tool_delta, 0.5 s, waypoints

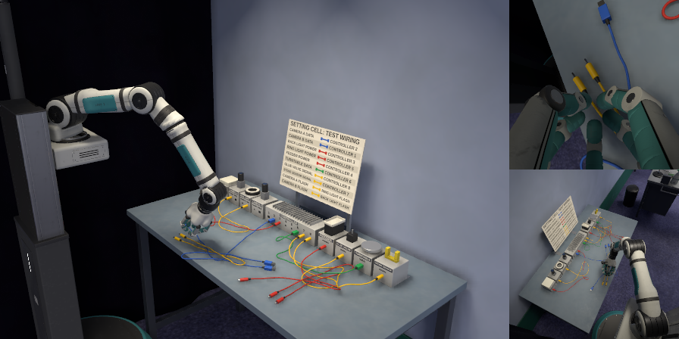R -251 856 1679, -42 79 45, 54 62 -57, 20, tips 0 -18 146, 18 -6 146, 10 15 146, -10 15 146, -18 -6 147. Base. Camera 1748, 0 34 94, 100 0 0

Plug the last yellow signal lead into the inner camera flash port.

R509491577500498497504t500498500i502500500m502502500r499501500l498500500 B500500500
